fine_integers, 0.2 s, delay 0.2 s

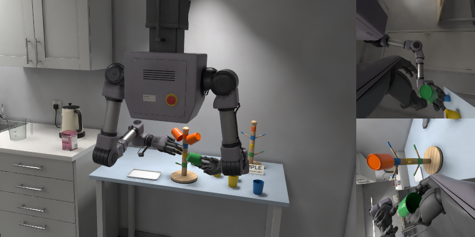R 366 -67 989, -42 85 33, 58 53 -62, 51, tips 14 13 124, 23 79 125, 5 79 125, -12 42 56, -28 39 51. L 306 42 1035, 40 -79 -46, 66 60 -44, 70, tips 15 -5 125, 24 -89 126, 5 -89 125, -11 -40 66, -27 -38 60. Base. Camera -1187 -405 1568, 94 28 -22, 29 -96 3
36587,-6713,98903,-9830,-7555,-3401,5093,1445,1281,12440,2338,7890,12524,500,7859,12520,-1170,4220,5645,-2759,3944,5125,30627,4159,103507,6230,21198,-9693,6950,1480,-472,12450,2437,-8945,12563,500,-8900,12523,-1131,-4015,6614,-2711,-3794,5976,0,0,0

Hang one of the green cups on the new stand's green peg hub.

34783,-3888,98798,-8675,-6694,-3235,3626,1644,2581,12340,2250,7320,12458,500,7251,12392,-1170,4318,5546,-2747,3996,5073,30590,4176,103500,6225,21192,-9701,6964,1488,-487,12448,2436,-8983,12515,500,-8894,12535,-1132,-4015,6680,-2712,-3793,5999,6,-18,0
